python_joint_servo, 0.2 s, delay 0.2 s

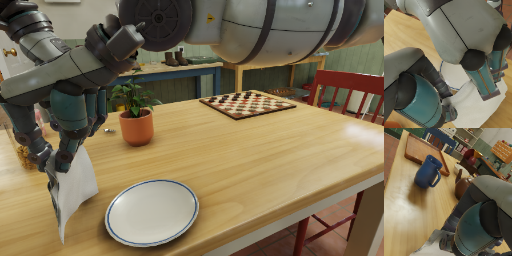R joints 64 21 -84 108 -145 46 -154, 506 249 149, 10 21 -97, 39 89 23, 0, tips 19 42 154, 26 62 154, 6 62 154. L joints 74 51 -81 98 97 -72 -73, 592 220 150, 9 18 -98, 40 90 20, 0, tips 22 -45 153, 28 -68 154, 5 -62 155. Torso joints 554. Camera 171 171 302, 85 -37 -38, -42 -91 -4
right.servo_j([1.108, 0.363, -1.465, 1.889, -2.530, 0.799, -2.689])
right.gripper.move(0.000)
right.move_thumb(0.019, 0.042, 0.154)
right.move_index(0.026, 0.062, 0.154)
right.move_middle(0.006, 0.062, 0.154)
left.servo_j([1.299, 0.895, -1.408, 1.703, 1.691, -1.265, -1.279])
left.gripper.move(0.000)
left.move_thumb(0.022, -0.045, 0.153)
left.move_index(0.028, -0.068, 0.154)
left.move_middle(0.005, -0.062, 0.155)
torso.move(0.554)

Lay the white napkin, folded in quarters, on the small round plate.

right.servo_j([1.001, 0.526, -1.465, 1.991, -2.644, 0.666, -2.688])
right.move_thumb(0.024, 0.073, 0.143)
right.move_index(0.029, 0.043, 0.146)
right.move_middle(0.006, 0.054, 0.149)
left.servo_j([1.275, 0.806, -1.461, 1.788, 1.505, -1.228, -1.074])
left.move_thumb(0.025, -0.071, 0.143)
left.move_index(0.029, -0.051, 0.148)
left.move_middle(0.007, -0.052, 0.150)
